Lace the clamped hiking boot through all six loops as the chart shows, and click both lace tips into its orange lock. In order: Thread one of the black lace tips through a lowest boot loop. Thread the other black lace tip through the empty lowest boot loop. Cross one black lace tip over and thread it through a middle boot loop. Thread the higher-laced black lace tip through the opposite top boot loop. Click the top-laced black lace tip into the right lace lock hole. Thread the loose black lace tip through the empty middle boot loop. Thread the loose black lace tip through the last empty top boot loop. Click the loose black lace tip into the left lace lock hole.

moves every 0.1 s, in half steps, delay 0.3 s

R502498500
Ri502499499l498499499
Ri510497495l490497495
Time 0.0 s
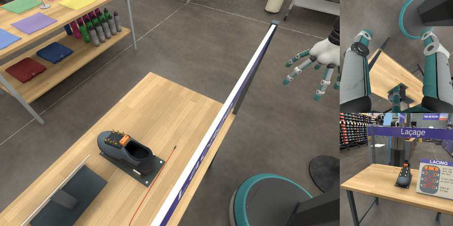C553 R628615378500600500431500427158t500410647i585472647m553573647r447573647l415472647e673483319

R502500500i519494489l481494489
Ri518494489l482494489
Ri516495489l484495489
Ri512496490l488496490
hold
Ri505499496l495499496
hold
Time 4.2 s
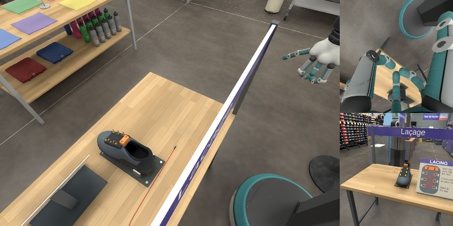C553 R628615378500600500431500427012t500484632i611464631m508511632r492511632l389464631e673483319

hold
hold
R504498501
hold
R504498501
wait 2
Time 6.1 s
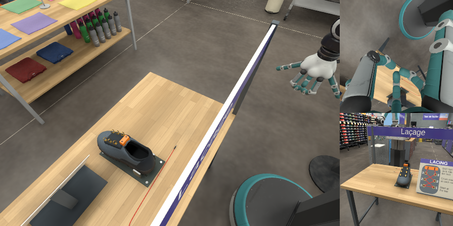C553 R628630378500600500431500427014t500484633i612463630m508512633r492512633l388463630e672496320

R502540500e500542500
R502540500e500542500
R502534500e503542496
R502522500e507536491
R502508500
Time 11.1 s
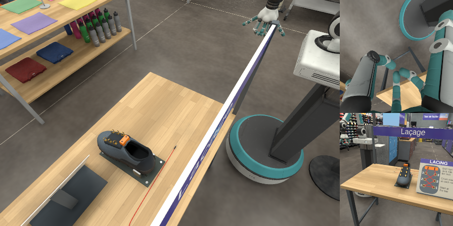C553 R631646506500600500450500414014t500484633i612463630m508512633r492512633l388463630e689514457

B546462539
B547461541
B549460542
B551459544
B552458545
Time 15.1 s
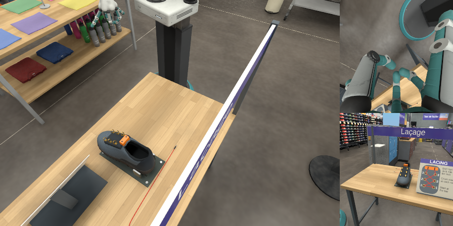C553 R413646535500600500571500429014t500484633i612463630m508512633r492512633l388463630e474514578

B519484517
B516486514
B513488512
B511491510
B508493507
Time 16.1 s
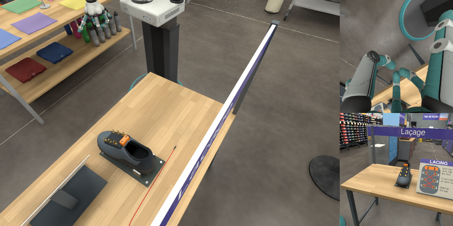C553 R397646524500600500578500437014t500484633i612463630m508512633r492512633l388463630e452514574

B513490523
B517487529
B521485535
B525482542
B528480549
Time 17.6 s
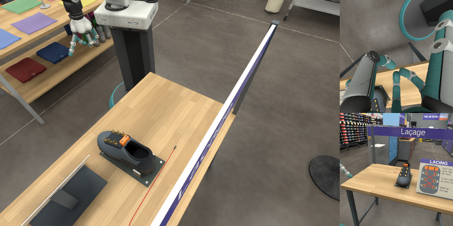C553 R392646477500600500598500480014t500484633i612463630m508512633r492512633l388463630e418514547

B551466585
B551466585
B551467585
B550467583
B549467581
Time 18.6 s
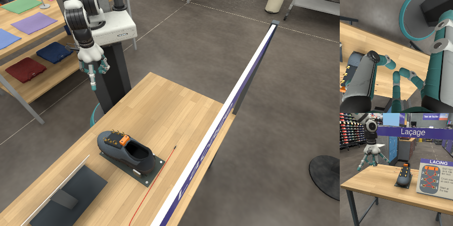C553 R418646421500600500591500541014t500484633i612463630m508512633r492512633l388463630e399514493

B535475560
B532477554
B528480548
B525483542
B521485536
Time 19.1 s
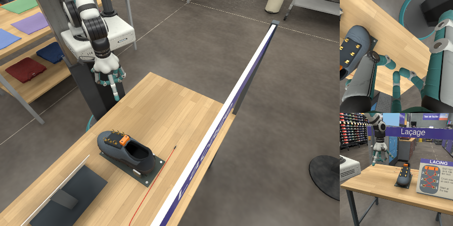C553 R439646404500600500577500564014t500484633i612463630m508512633r492512633l388463630e401514470

B517487530
B513490523
B509493516
B505496509
hold
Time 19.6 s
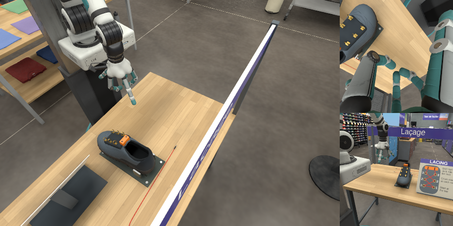C553 R452646398500600500567500574014t500484633i612463630m508512633r492512633l388463630e405514457

hold
hold
hold
hold
R505502497500510500500
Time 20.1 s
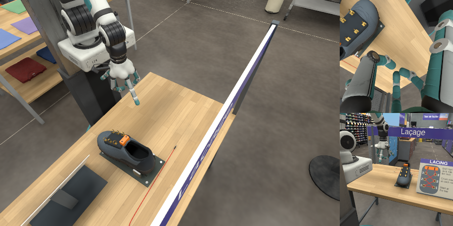C553 R454646397500600500565500576014t500484633i612463630m508512633r492512633l388463630e406514454

R511504494500522500500
R524508490500542500500
R535512485502562502500
R546516481502578502500
R552518480500590500500
R554518478500596500500
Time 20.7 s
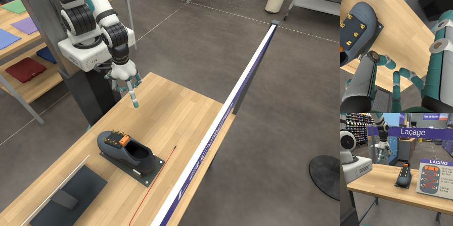C553 R457647396500600500577500563014t500484633i612463630m508512633r492512633l388463630e409514451

R554518478500598500500
R554518478498598500500
R554518478498598500500
R550522477498598500500
R546528475498600500500
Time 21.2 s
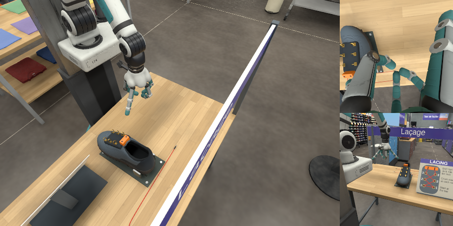C553 R471652390499600501599502486014t500484633i612463630m508512633r492512633l388463630e420518441

R541534472498602500500
R535538469498602502500
R529540468500602502500
R529540470498602502500
R529540468498602502500
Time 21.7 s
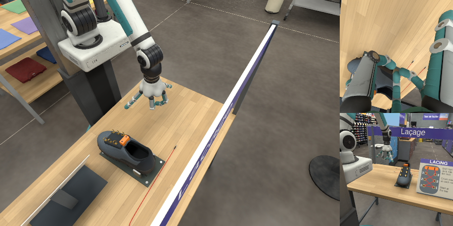C553 R484659385498600501556502417014t500484633i612463630m508512633r492512633l388463630e433525431

R531540468498602500500
R529542468496602499500
R529542470496602501500
R531540470496602499500
R531540470496602499500
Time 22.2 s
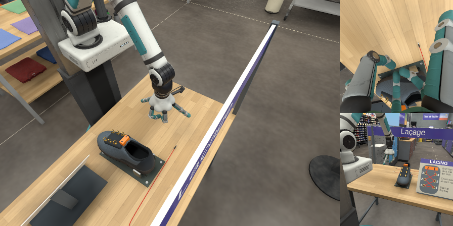C553 R494671375497600502456501410014t500484633i612463630m508512633r492512633l388463630e443535421

R529540470496602499500
R529540470496602499500
R527536472496592497500
R522532477496578497500
R515522484498556498500
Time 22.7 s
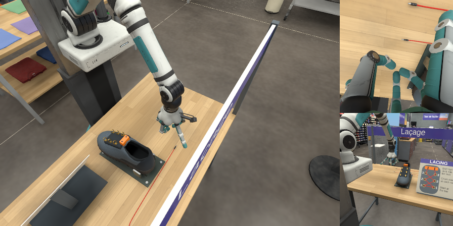C553 R503683367498600501401498485014t500484633i612463630m508512633r492512633l388463630e452546414

R509512491498536498500
R505504495498520500500
hold
hold
hold
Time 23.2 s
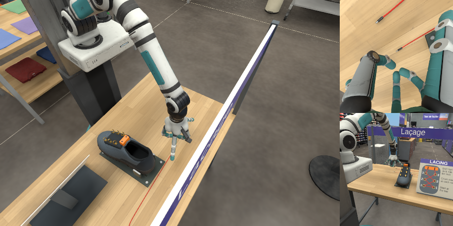C553 R509691361500600500412500547014t500484633i612463630m508512633r492512633l388463630e456555409

hold
R497504495
R495510493
R494520487
R493528481500498498500
R492538476
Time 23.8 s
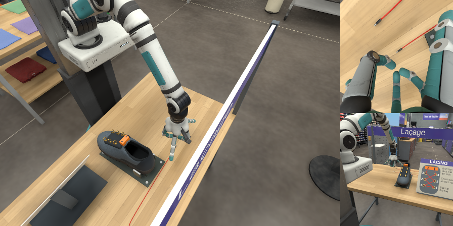C553 R509691361500600500413500549014t500484633i612463630m508512633r492512633l388463630e456556409

R492540474
R493536483
R495530491
R496522497
R496516499
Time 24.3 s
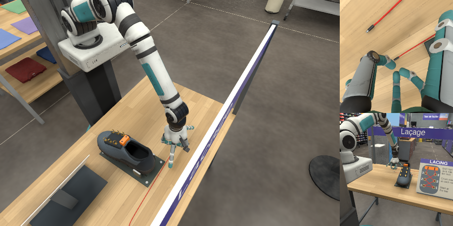C553 R508700356500600500413500549014t500484633i612463630m508512633r492512633l388463630e458563404

R498506500
hold
hold
hold
hold
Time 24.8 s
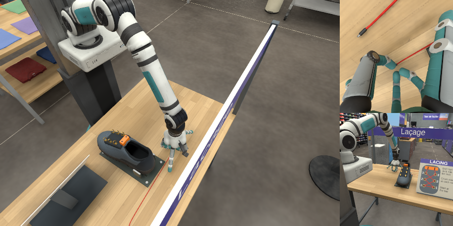C553 R507706354500600500413500549014t500484633i612463630m508512633r492512633l388463630e459567402

hold
R498502500
R496504499
R496508499
R496508499
R498510500
R498508500
R498508500
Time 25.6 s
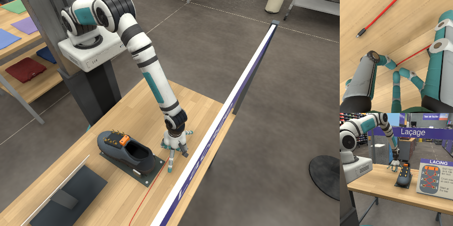C553 R507707354500600500413500549014t500484633i612463630m508512633r492512633l388463630e459568402

R498508500
R498506502
R498504502
R498498500t500501500r499500500
Rm501501500
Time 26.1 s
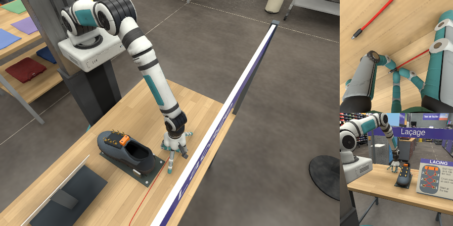C553 R507710354500600500413500549014t500484633i612463630m508512633r492512633l388463630e459570401

hold
R498498502
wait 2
R498496502
R498492502
R498494502500502500500
hold
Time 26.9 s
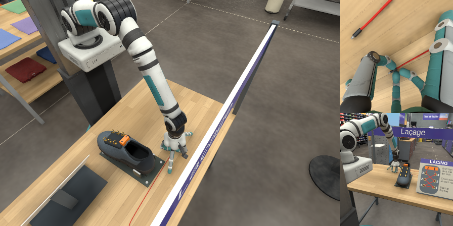C553 R507710354500600500413500549014t500486632i612463630m509513632r491512632l388463630e459570401

R498498500
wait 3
Rt500503500m498497500r502498500
Rt500505500m497496500r503496500
hold
Rt500505500m497496500r503496500
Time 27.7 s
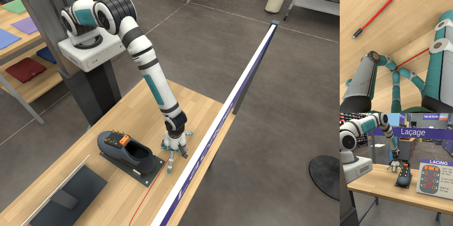C553 R507709354500600500413500549014t500486632i612463630m509513632r491512632l388463630e459570402

Rt500505500m497496500r504496500
Rt500501500m497496500r501499500
Rt500499500m495494501r501500499
Rt500503498m497498498r503497497
Rt500505497i497501502m497498496r504496496l503501502
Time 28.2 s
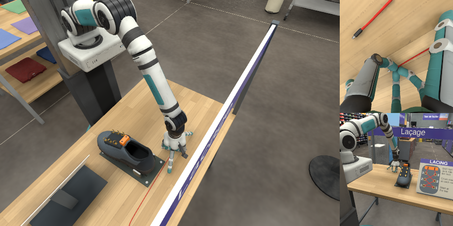C553 R507709354500600500413500549003t500492633i612463630m507508634r493508635l388463630e459570402

Ri495502504l505502504
Ri494502505l506502505
hold
hold
R498494502i501500499l499500499
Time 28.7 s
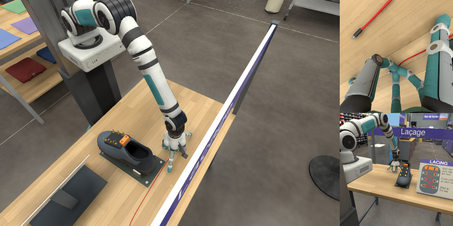C553 R507709354500600500413500549001t500492633i606465635m506506633r493508634l394465635e459570402

R498484502i501500499e500486498
R498468500e502470498
R498452500e500458498
R498444502e498452502
R498446500e498454502
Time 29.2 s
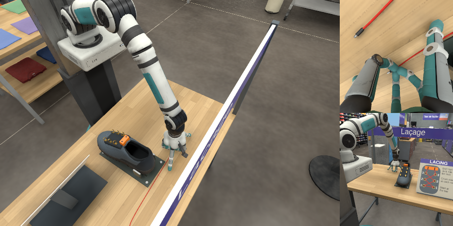C553 R507707354500600500413500549001t500492633i601467639m506506633r493508634l399467639e459568402

R498454500e500460500
R498460500e500462498
R498456500e500460498
R498454500e500458500
R498460502e502464498
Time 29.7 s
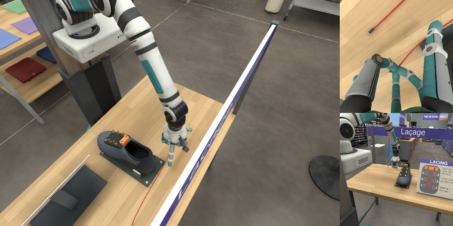C553 R507694354500600500413500549001t500492633i600468640m506506633r493508634l399468639e459556402

R498476502e503478496
hold
hold
hold
hold
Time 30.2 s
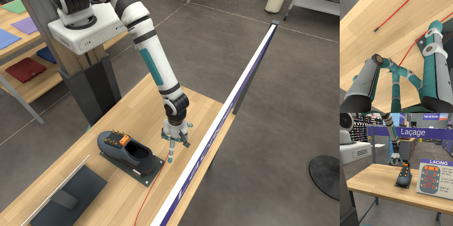C553 R507685354500600500413500549001t500492633i600468640m506506633r493508634l399468639e459545402

hold
R491494503503496496500
R483492503507490495500
R469486505511482492500
R458480510516474486500
R447474514520466479500
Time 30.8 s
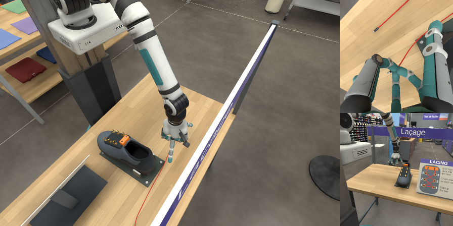C553 R507685355501600501412500548001t500492633i600468640m506506633r493508634l399468639e459545402

R439472517522462473500
R435472516519464469500
R436472518514466464500
R436472518510468459500
R436472518505472458500
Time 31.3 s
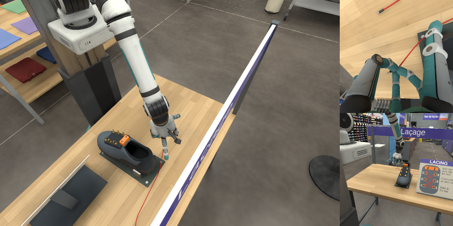C553 R497680358511598515404507528001t500492633i600468640m506506633r493508634l399468639e449538397

R436472518497478455500
R438474519491480454500
R438474521485484455500
R436472520479488456500
R436472522472492457500
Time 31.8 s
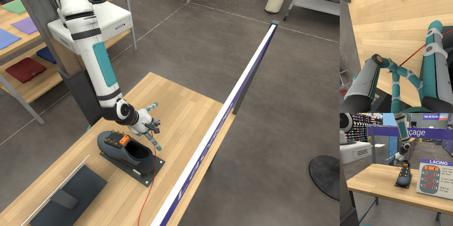C553 R480672363541586530410543500001t500492633i600468640m506506633r493508634l399468639e432531392

R438472523465496462500
R438474523460500469500
R438474523456504473500
R440476519449504480500
R443478513443506489500
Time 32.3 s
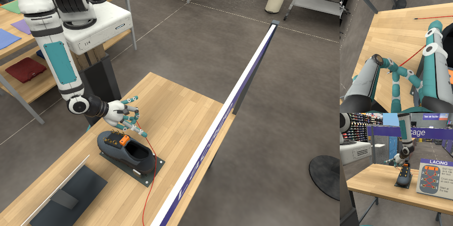C553 R464665368570570518434572479001t500492633i600468640m506506633r493508634l399468639e414525390

R448488498438504498500
R455504475434500508500
R463514462433498516500
R465520462438496523500
R468520473445496526500
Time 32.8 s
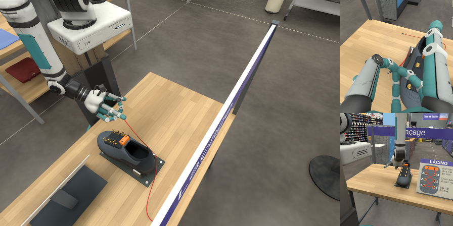C553 R448659370579558483443563447001t500492633i600468640m506506633r493508634l399468639e399521392

R469518489458498526500
R474514500470500522500
R481508503481500515500
R490504502490500511500
R496502501495500505500
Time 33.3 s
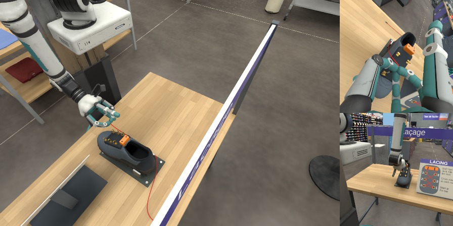C553 R439663361571556457438520424001t500492633i600468640m506506633r493508634l399468639e395527388

hold
hold
hold
R500498502
hold
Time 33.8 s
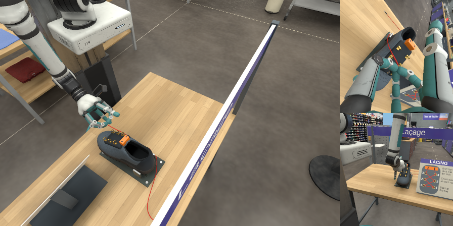C553 R436665361565557449437504423001t500492633i600468640m506506633r493508634l399468639e395528387

R501498504
hold
R502498502
hold
Rr504497498
hold
R502504500498498500500
R504510499
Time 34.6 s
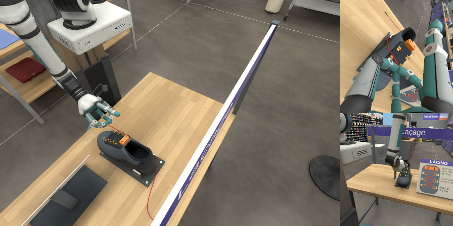C553 R436665361565557450437504423001t500492633i600468640m506506633r493508634l399468639e395528387

R511520496496496501500
R515528492495496503500
R515528492495498503500
R511524494
R509520495
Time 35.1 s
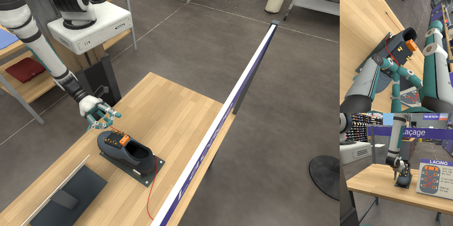C553 R437667361565557450437503422001t500492633i600468640m506506633r493508634l399468639e396531385

R507514497
R504506499
hold
hold
hold
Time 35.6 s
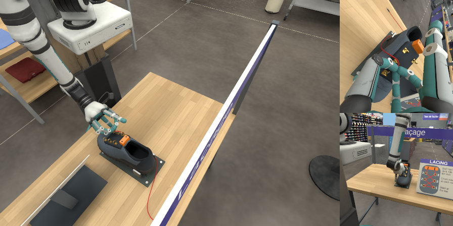C553 R441674359565557449439500421001t500492633i600468640m506506633r493508634l399468639e400538381

R498500502498498500500
R497500504496498499500
R497502504494498499500
R497504504490498498500
R497506504490498496500
R495506505494498497500
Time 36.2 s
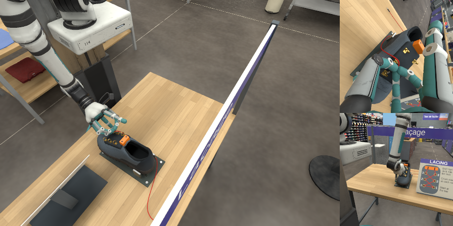C553 R441675358566556449439499421001t500492633i600468640m506505633r493508634l399468639e399539381

R495506507
R495506507502498502500
R495506507503498507500
R497506506506498511500
R497504506512498514500
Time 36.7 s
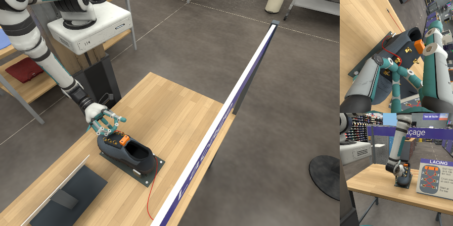C553 R440676359567552447441495420001t500492633i600468640m506505633r493508634l399468639e397543379

R497504504514498516500r502496498
R497506504512498516500t500503497m497499498r503496497
R499504504510498512500i505498496l495498496
R499502506507498507500
hold
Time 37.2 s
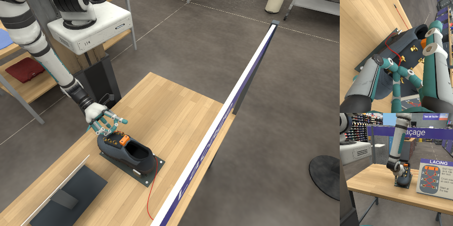C553 R439678360562562453443495418001t500493633i600468640m507506633r495508634l399468639e399538381

Rr501495497
Rt500503498l498499498
Ri502499498
hold
hold
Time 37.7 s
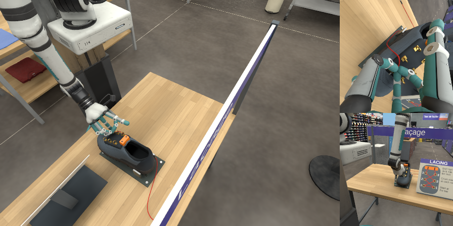C553 R439679360559568456444495417001t500493632i602467638m507506633r496509634l397467638e402535383

R499502504502500500500
hold
R499500504506502503500
R499498506509502505500i504499497r500494496l496499497
R499498506513504508500
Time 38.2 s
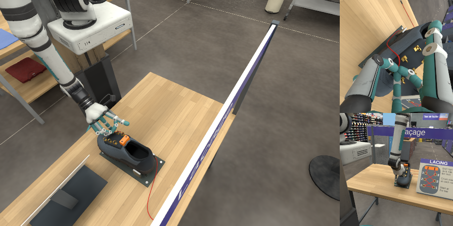C553 R439679360559568457444496417001t500493633i600467640m507506633r496509634l400467640e402535383

R499500504515504508500
R499500504519504511500
R499498504520504513500
R497498506518500517500
R497498506513496518500r502495497
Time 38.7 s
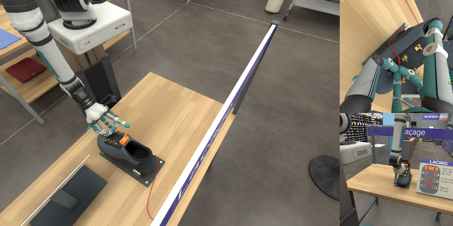C553 R439679360555574461442499418002t500493633i601467640m507506633r496509634l399467639e405530386

R497500506509496518500
R497500506508496515500
R495500505506496511500
R495498505505498507500
R495498505503500505500
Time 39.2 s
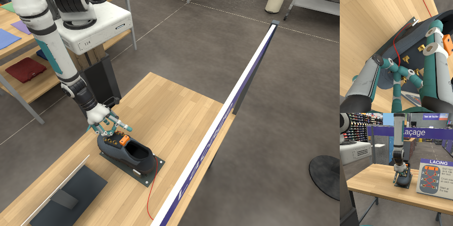C553 R438679361542587473443502418002t500493633i601467639m508506633r496509634l399467639e410524390

hold
hold
hold
hold
hold
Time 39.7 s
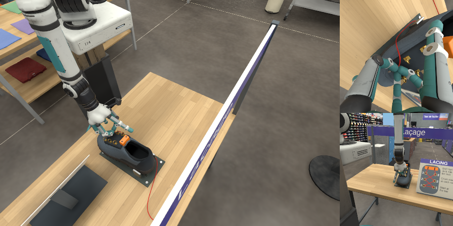C553 R438679361537590477444502417002t500493633i601467639m508506633r497509634l399467639e412523392

hold
Rt500502498i504499497r500495497l496499497
R499498504t500499498m498502498r498498497l493498494
R500500500t500494499i510497492m500505499r496501498l494498495
R501502496t500493500i508497494m501506500r495503499l490497491
R501504494t500493501l490497491
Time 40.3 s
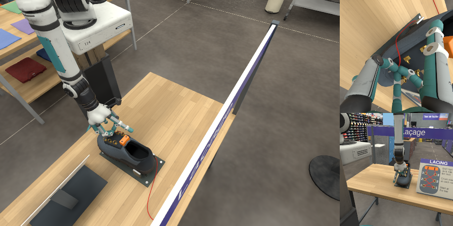C553 R438679361537590477444502417002t500493633i602467639m508506633r496509634l397467638e412523392

R501504492t500497500i504499496l491497492
Rt500499500i504499496r498501500
Rr499500500l497499497
Ri502499498
Rm501501500
